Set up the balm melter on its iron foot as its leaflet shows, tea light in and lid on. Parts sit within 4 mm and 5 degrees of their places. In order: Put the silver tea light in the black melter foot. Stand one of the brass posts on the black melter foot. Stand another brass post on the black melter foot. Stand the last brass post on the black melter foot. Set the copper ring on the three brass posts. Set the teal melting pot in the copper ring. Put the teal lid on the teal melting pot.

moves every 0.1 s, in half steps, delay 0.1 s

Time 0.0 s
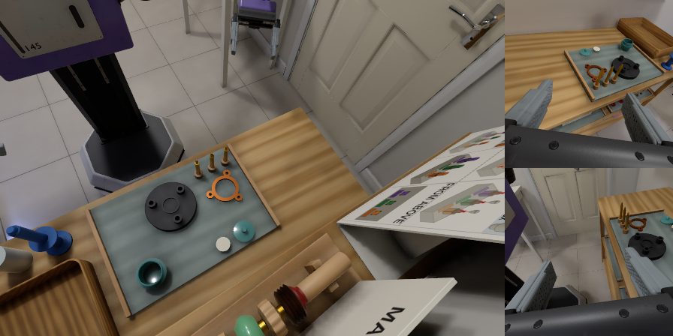C566 R389631321580540544550495413094e272624337 L517632388498545411400499502094e463601501

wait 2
L503498494496500500500
L508492482492500502500
L515488469484502504500e534510491
L524482455478502505500e549516485
L531480440472500506500e560522481
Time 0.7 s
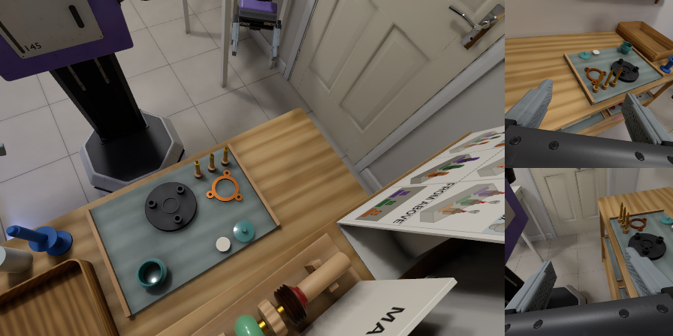C566 R389631321580540544550495413094e272624337 L518631386497542409400498502094e465602500

L540476426468498508500e577530470
L548478412465496510500e588536461
L556482402464494513500e598538449
L562490387465492515500e606540436
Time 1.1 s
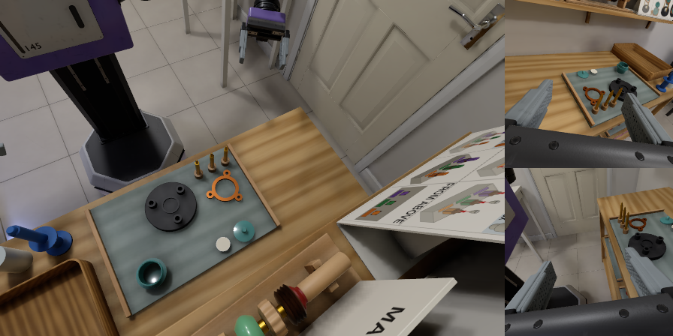C566 R389631321580540544550495413094e272624337 L522628378496529404400495503094e476605496

L564500374468488517500e608542423
L563514361474486519500e610542409
L559532348483484518500e610538388
L550550336492482518500
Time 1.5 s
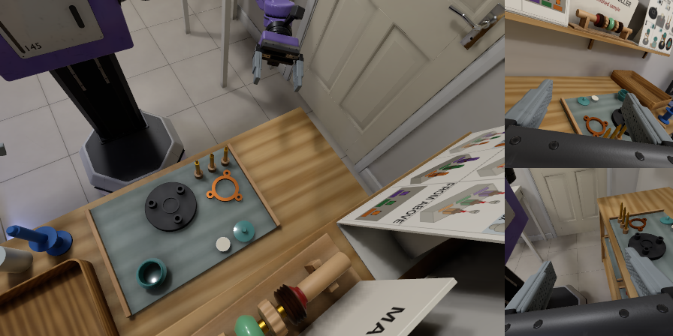C566 R389631321580540544550495413094e272624337 L531627361498511401401487501094e492612485

L536568328504482516500
L519584321514484513500
L498596319524486510500
L476606322533490507500
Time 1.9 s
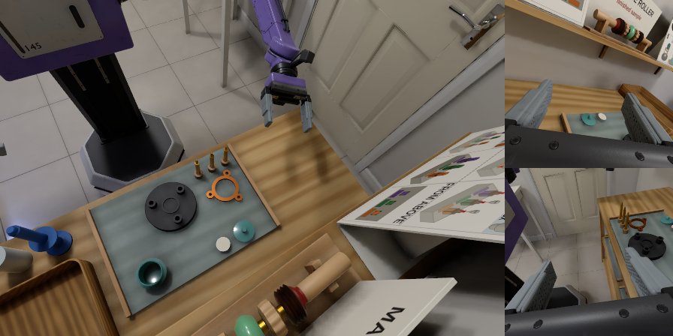C566 R389631321580540544550495413094e272624337 L539636332506508400403476493094e507616465

L456610331540494503500
L438608345546498498500e526480329
L426602358548502492500e511484335
L416598375549508489500e496488345
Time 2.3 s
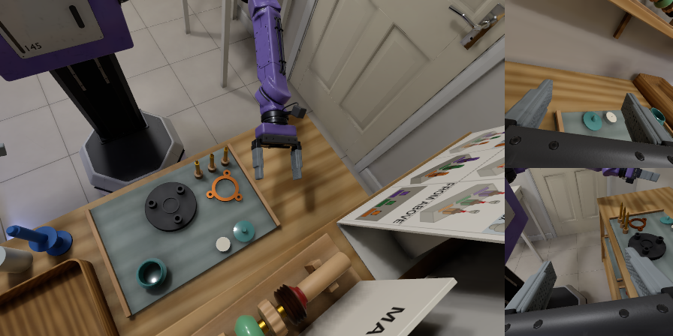C566 R389631321580540544550495413094e272623337 L534652306508526404404476485094e514617439

L410590392550512487500
L408578409547514486500
L409566424543514483500
L415554439539514484500
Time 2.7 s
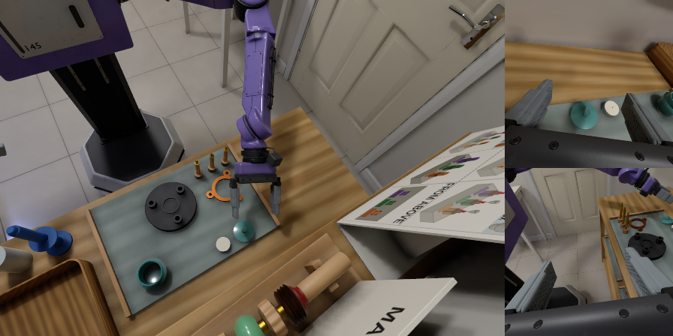C566 R389631321580540544550495413094e272623337 L521666288506548413402486485094e513614416

L426542451534514486500
L437534464528512489500
L449524473522510490500
L463518482517508493500
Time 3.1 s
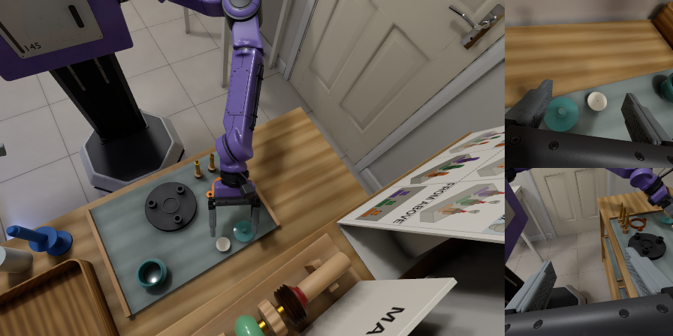C566 R389631321580540544550495413094e272623337 L508674279505563423401496491094e507611401

L475510488
hold
hold
hold
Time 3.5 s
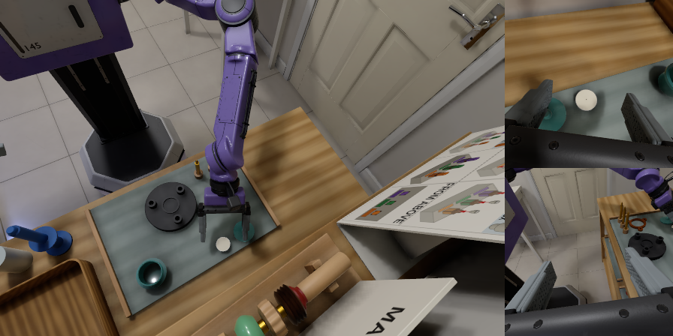C566 R389631321580540544550495413094e272623337 L504676277504569427400500494094e505610396

L500508496500500500470
L500518491
L499530485
L501540481
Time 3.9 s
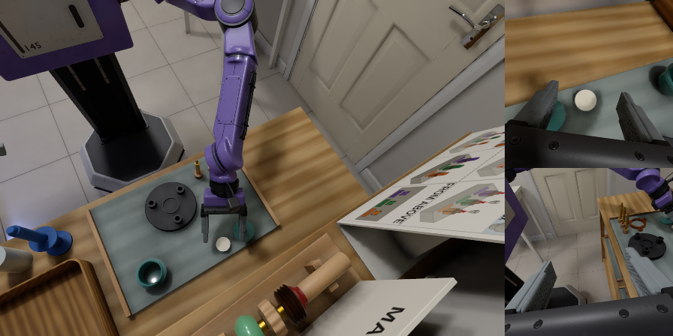C566 R389631321580540544550495413094e272623337 L503677276504569427400500494065e504610395

L501546481
L502548483499500498484
L501542488
L501534493
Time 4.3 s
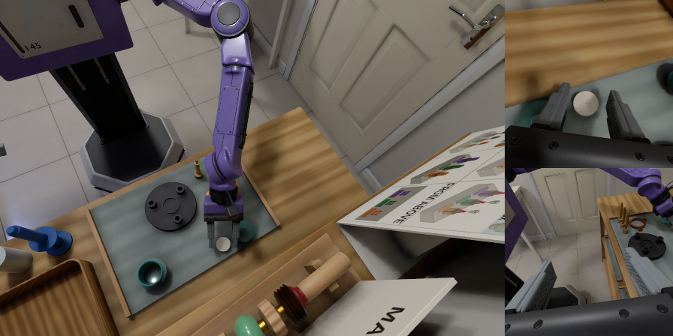C566 R389631321580540544550495413094e272623337 L503684274504569427400500494048e502615391

L499520498
hold
hold
L500500500500500500480
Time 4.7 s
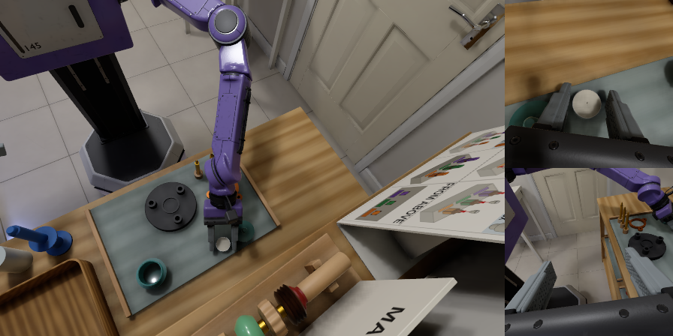C566 R389631321580540544550495413094e272623337 L503688273504569427400500494048e501617390

hold
L502500499
hold
hold
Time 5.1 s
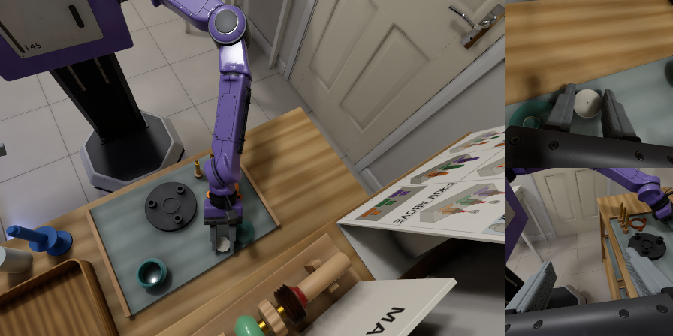C566 R389631321580540544550495413094e272623337 L503688273504569427400500494037e501617390

hold
L496486502
L490470507
L470446521
L443430538
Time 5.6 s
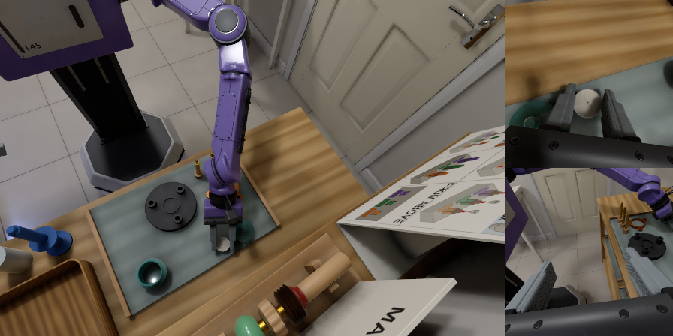C566 R389631321580540544550495413094e272623337 L503688273504568427400500494037e501616390

L414428556
L395438571500498500500
L382456580
L375474584
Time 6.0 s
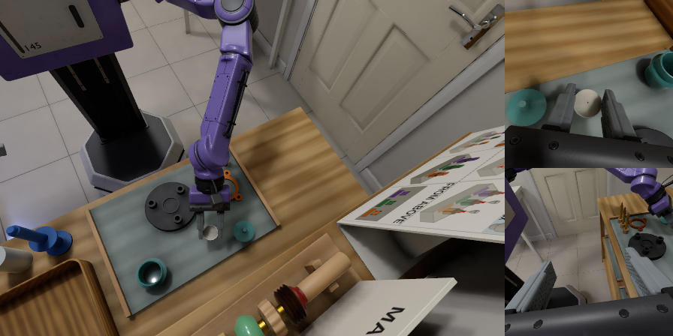C566 R389631321580540544550495414094e272623337 L493677280505568427400501494037e505608396

L374492582501498502500
L380506576
L405518560
L434524542
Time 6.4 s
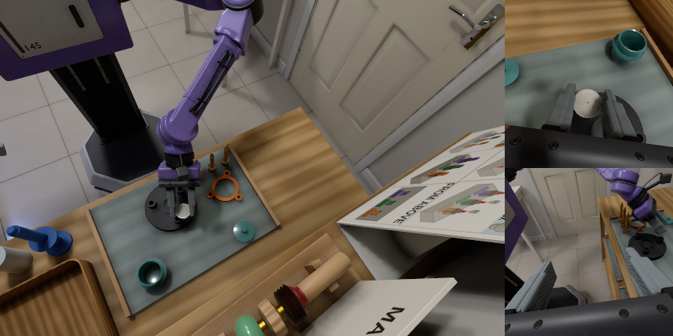C566 R389631321580540544550495414094e272623337 L475674293506569427400500493037e507605402

L465522524500500500500
L483514511
hold
hold
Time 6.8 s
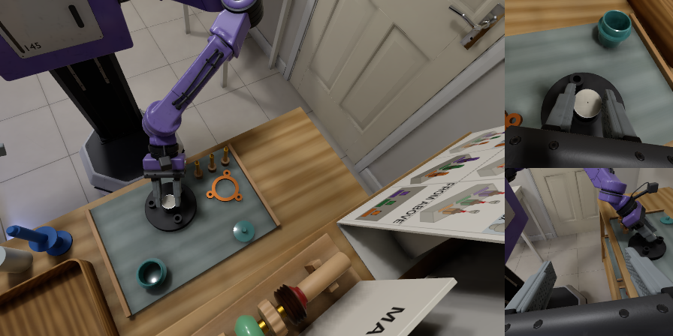C566 R389631321580540544550495413094e272623337 L467677298506569427400500492037e507606401

hold
hold
L500512500
L499522503
L499530503
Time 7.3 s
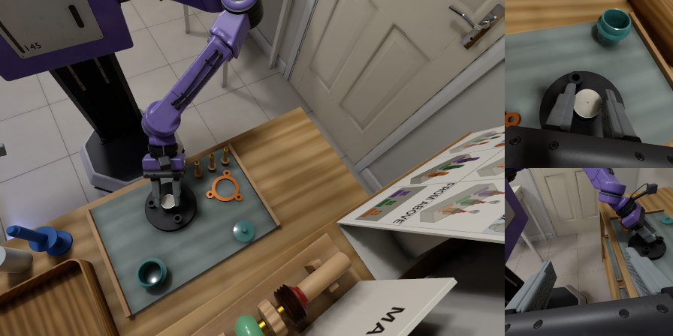C566 R389631321580540544550495413094e272623337 L466678298506569427400500493037e507606401

L499530503
L500528500
L500522500
L500516500
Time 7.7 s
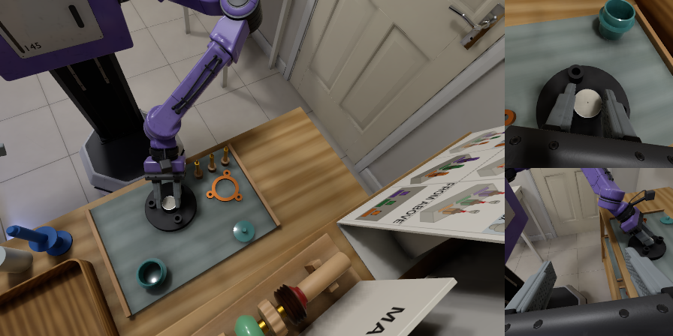C566 R389631321580540544550495413094e272623337 L466682298506569427400500493037e507609400

hold
hold
hold
L500502500500500500511
hold
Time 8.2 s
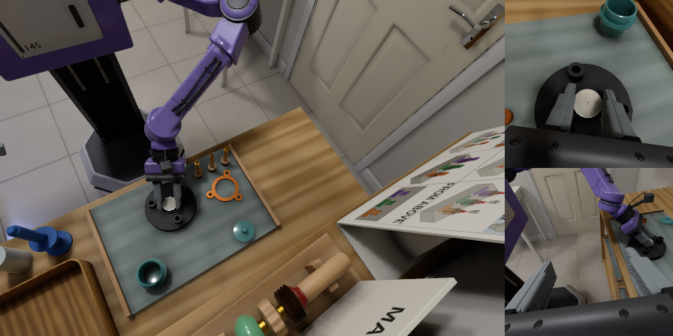C566 R389631321580540544550495413094e272623337 L466684298506568427400500493037e507610400

hold
hold
L501498502
L501486502
L502470504500498500500
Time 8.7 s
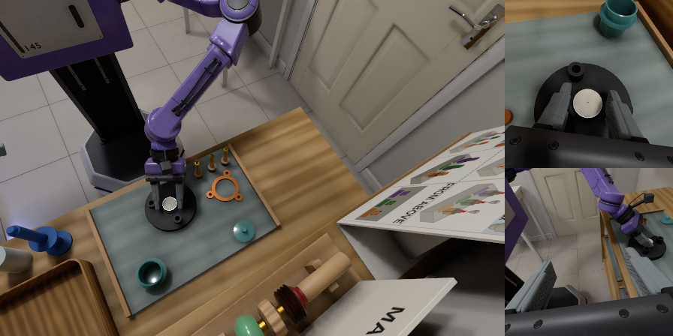C566 R389631321580540544550495413094e272623337 L466684298506568427400500493048e507610400

L508442511500488500500
L517416523497478499491
L526394540497466499500
L534386554497458499500
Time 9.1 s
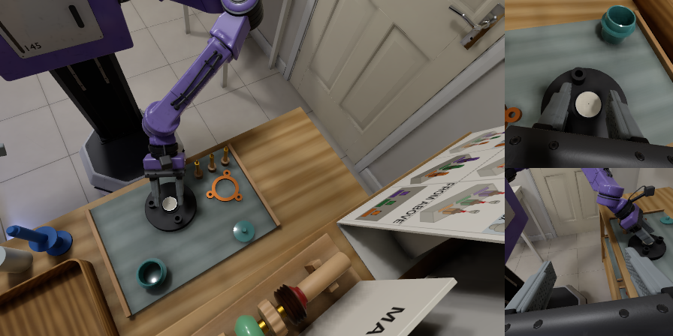C566 R389631321580540544550495413094e272623337 L467677300509568427401500488043e507606402

L544400574497454499500
L553426590496452497500
L560462602496452497500
L560492606496456497500
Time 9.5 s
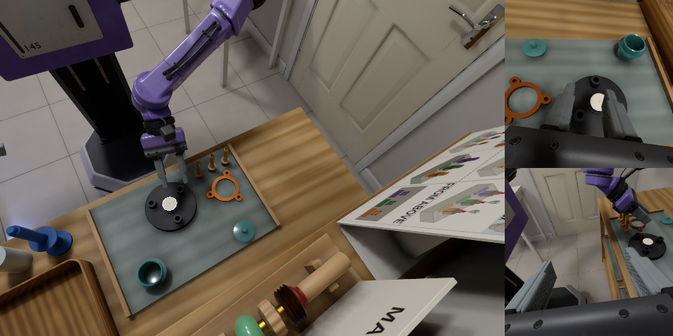C566 R389631321580540544550495414094e272623337 L473662309525567430406500467039e509598410

L551508590497464499500
L537514569497474499500
L522512540
hold
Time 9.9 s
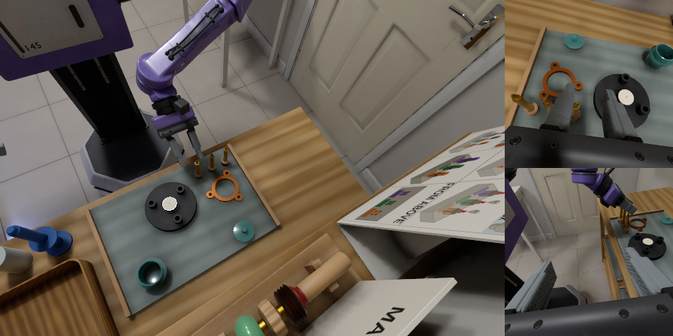C566 R389631321580540544550495414094e272623337 L481660322538565434413500450039e511597420

hold
hold
hold
L503512496
L504526495
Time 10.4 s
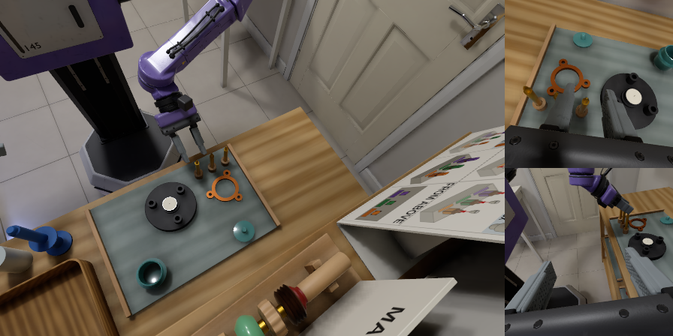C566 R389631321580540544550495413094e272623337 L483662326541565436416500446039e512598421

L507548492
L509564491
L507574492500498500500
L503574496500498500484
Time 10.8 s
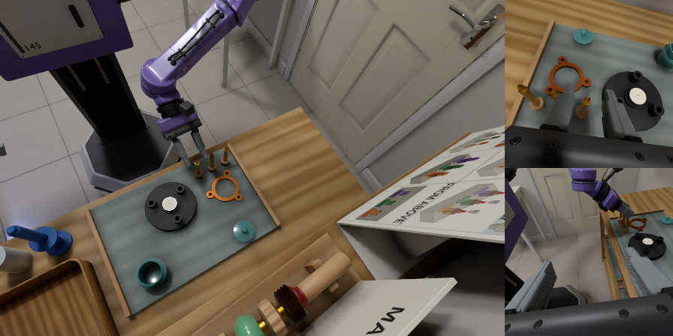C566 R389631321580540544550495413094e272623337 L484667325541565436416500446039e512600419

L499560498
L500544500500500500500
L500526500
hold
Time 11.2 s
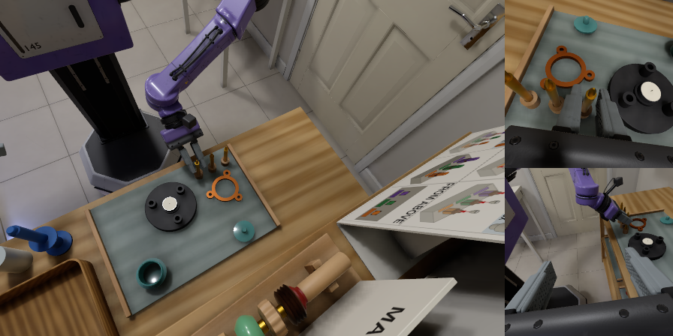C566 R389631321580540544550495413094e272623337 L484677324542565436417500445023e512604414

hold
L500500500500500500478
hold
hold
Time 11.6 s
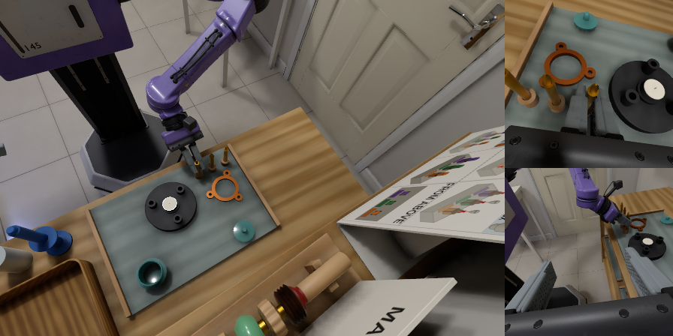C566 R389631321580540544550495413094e272623337 L484679324542565436416500445011e512605414

hold
hold
hold
L500486500
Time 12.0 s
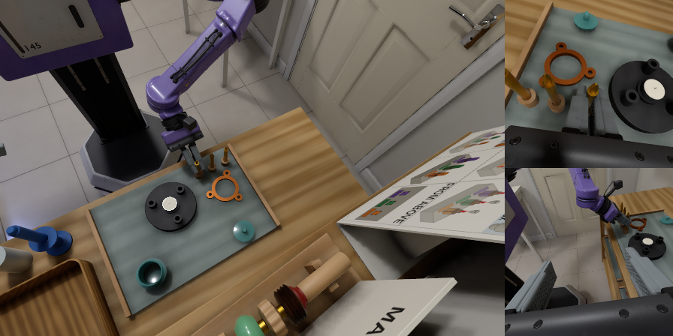C566 R389631321580540544550495413094e272623337 L484679324542565436416500445010e512605414

L500468500
L500440500
L496422493500502500500
L488426461500508500500
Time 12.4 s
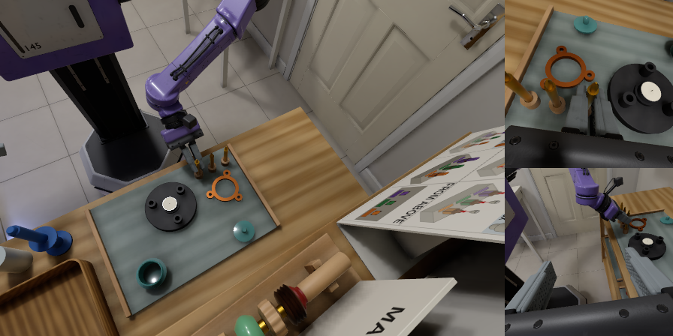C566 R389631321580540544550495413094e272623337 L484675324542565436416500445011e512603415

L476444422500516500500
L467468384500524500500
L458486364500530500500
L457498357500530500500
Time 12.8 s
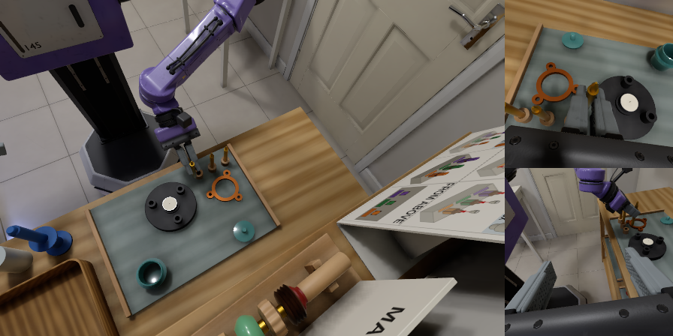C566 R389631322580540544550495413094e272623337 L482666318539565435414500449011e510599412

L456504365498530501500
L465508389498524501500
L472508419498520501500
L484506454
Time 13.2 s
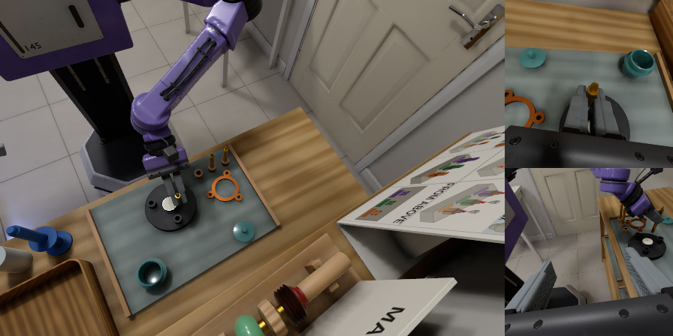C566 R389631321580540544550495413094e272623337 L476666297529565430407501462011e504600398

L492504477
hold
hold
L500500500
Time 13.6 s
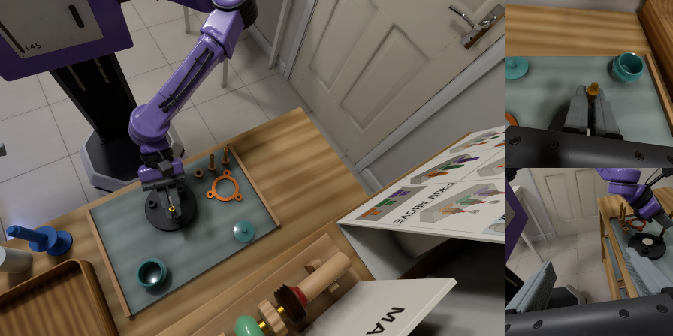C566 R389631321580540544550495413094e272623337 L473667289524565428405500469011e503602394

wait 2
L499504503497500499500
L499510503495500498500
L499516503
L501520502
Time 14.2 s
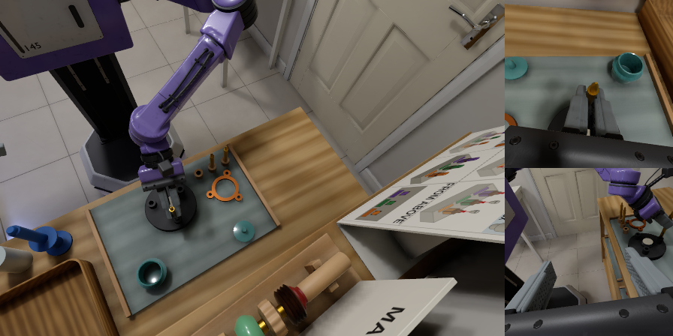C566 R389631321580540544550495413094e272623337 L473667289524564427405500469011e503602395

L500526500
L500532500
L500534500
L500528500
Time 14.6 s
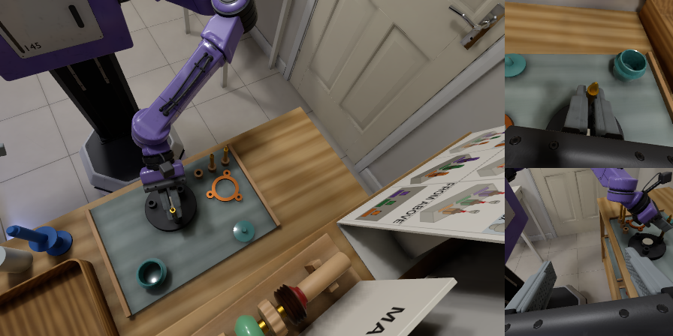C566 R389631321580540544550495413094e272623337 L473671289524563426405500469011e503605394

hold
hold
hold
hold
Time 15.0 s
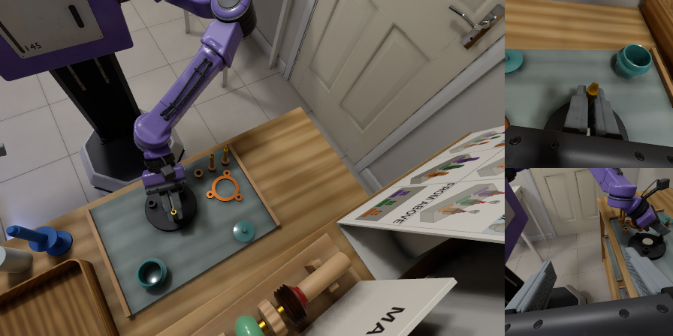C566 R389631321580540544550495413094e272623337 L473674289524563426405500469011e503606393

L501502502500500500515
hold
hold
L500500500
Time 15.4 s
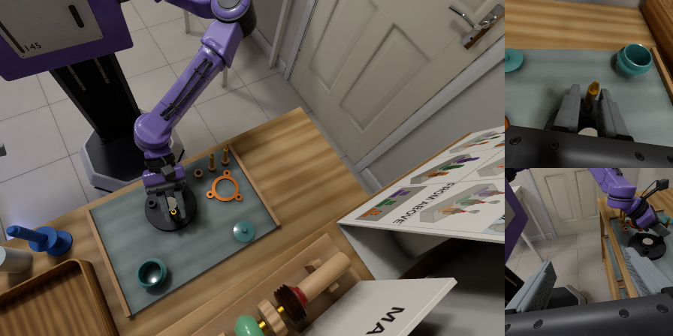C566 R389631321580540544550495413094e272623337 L473675289524563426405500469026e503607393

L498498501
L496492509
L494484519
L491466539
L494450556500496500500
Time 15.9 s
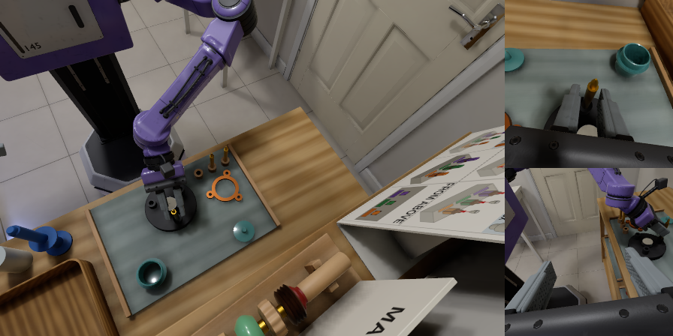C566 R389631321580540544550495413094e272623337 L472674290524563426405500469026e503606394

L507432571502492499500
L527422583503486501512
L547426595503480501500
L560440606504478503500
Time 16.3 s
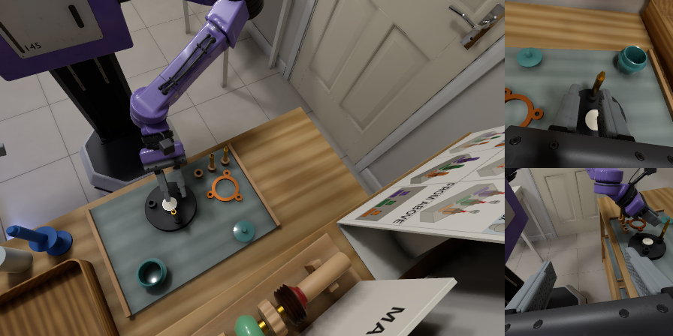C566 R389631321580540544550495414094e272623337 L473665299527563427406500466027e506600402

L568464613504476503500
L570486617504476503500
L566508614505478502500
L562522605505480502500
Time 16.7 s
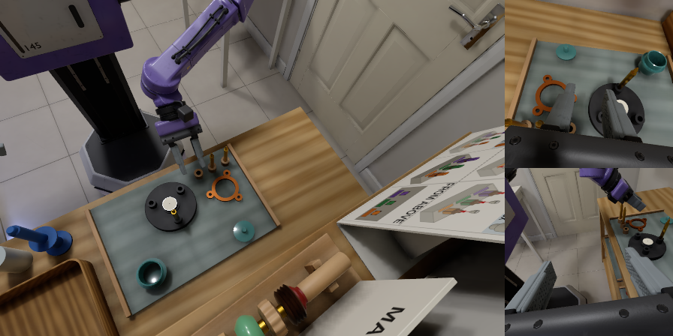C566 R389631321580540544550495414094e272623337 L484657318535564432411500454038e511597418

L548526585503484501500
L535524561503488501500
L522516536
hold
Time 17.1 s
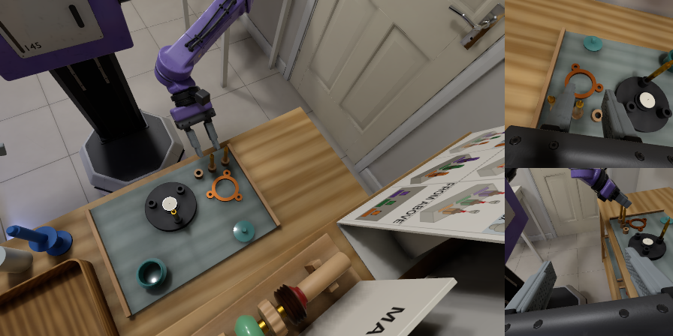C566 R389631321580540544550495413094e272623337 L492661330540566436415500447038e513601433

hold
L501502502500498500500
hold
hold
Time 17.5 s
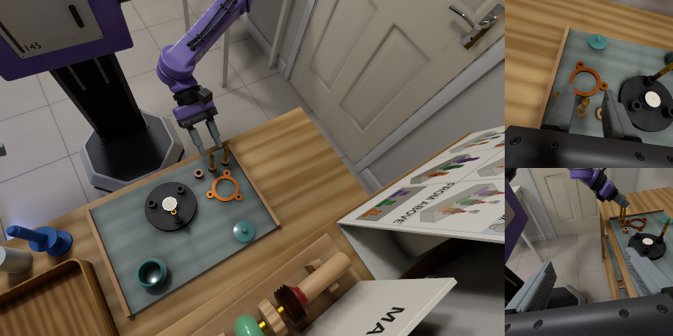C566 R389631321580540544550495413094e272623337 L493662332540566437416500446038e513602435

hold
L501512497
L504526495
L507548492
L508564489e505524475
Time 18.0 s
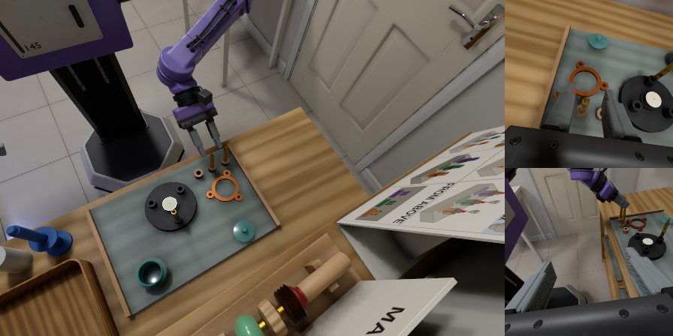C566 R389631321580540544550495413094e272623337 L492662332541566437416500446038e514602434

L505574493
L503572496500500500484
L499560498
L500544500
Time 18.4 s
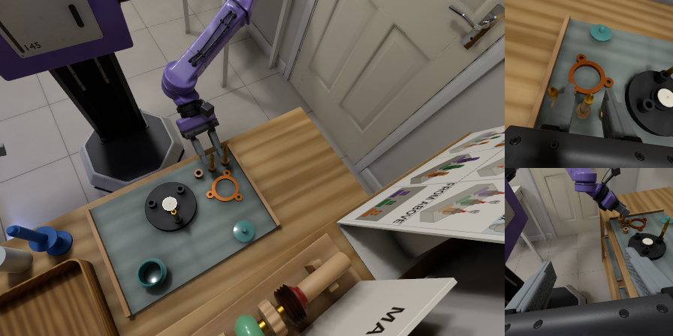C566 R389631321580540544550495413094e272623337 L494673330541566437416500446036e514605430

hold
hold
hold
L500502500500500500478
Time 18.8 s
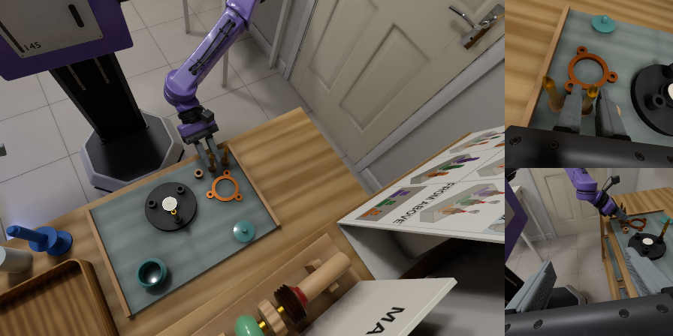C566 R389631321580540544550495413094e272623337 L494679330541566437416500446022e514607428

hold
hold
hold
hold
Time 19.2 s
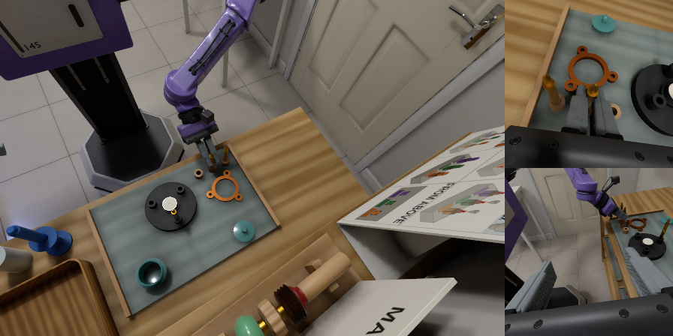C566 R389631321580540544550495413094e272623337 L493679330541566437416500446011e514607428

hold
L500486500
L500468500
L500440500
L493420495500502500500
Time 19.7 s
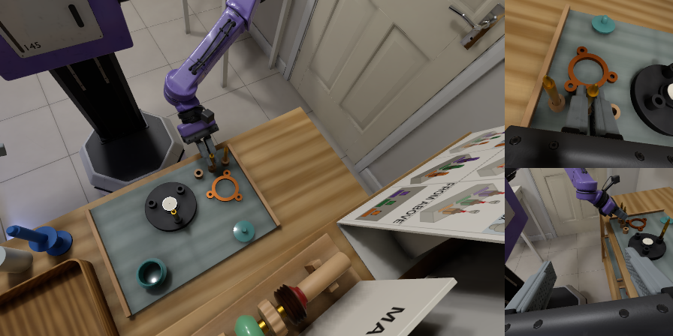C566 R389631321580540544550495413094e272623337 L494678330541566437416500446010e514607428

L467424472500508500500
L435442447500514500500
L405468422500518500500
L388484406500522500500
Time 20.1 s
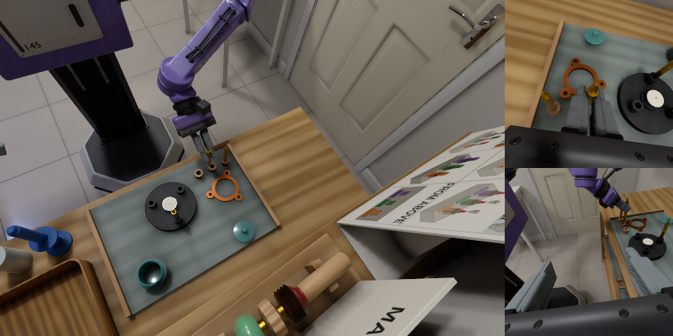C566 R389631321580540544550495413094e272623337 L491668328540566436415500447011e513602428

L378496400500524500500
L378500400500526500500
L380506404498526501500
L387508409498524501500
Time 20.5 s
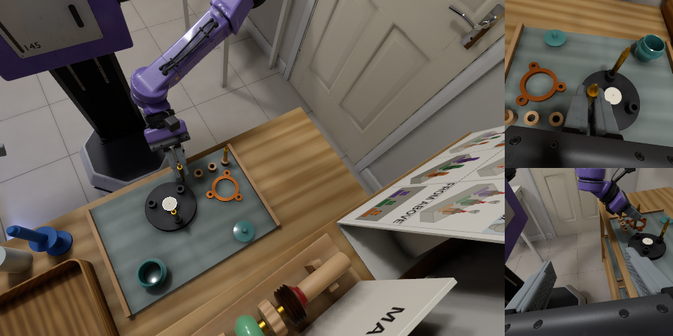C566 R389631321580540544550495413094e272623337 L473665313532566432409501458011e508598408

L405510426498520501500
L430508447
L459504470498508501500
L481502485
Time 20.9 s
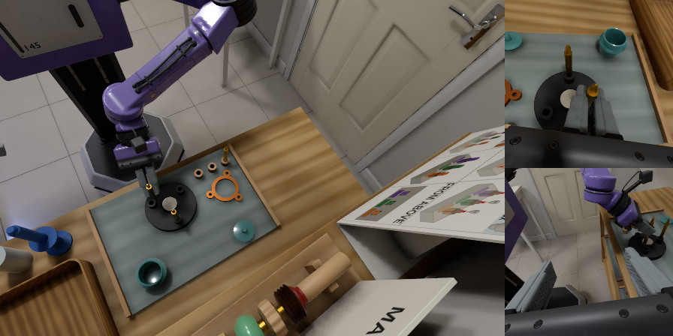C566 R389631321580540544550495413094e272623337 L458666301524566429405500468011e501599393

hold
hold
hold
L500504500
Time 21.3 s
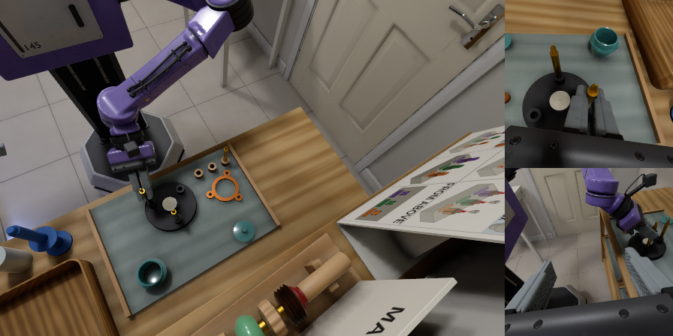C566 R389631321580540544550495413094e272623337 L455667299522566428405500470011e500600391

L500512500
L501518502
L501522502
L500526500
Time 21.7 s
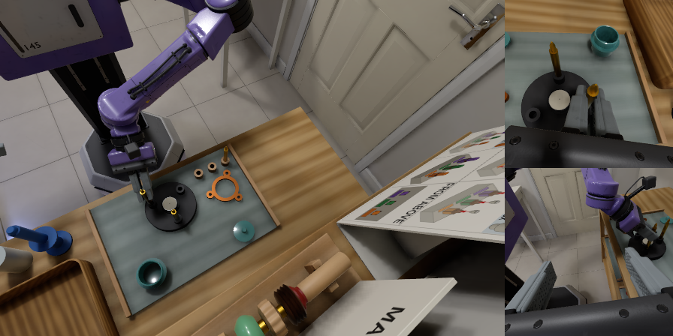C566 R389631321580540544550495413094e272623337 L455669299522566428405500470011e500600391

L500532500
L500536500
L500528500
L500516500
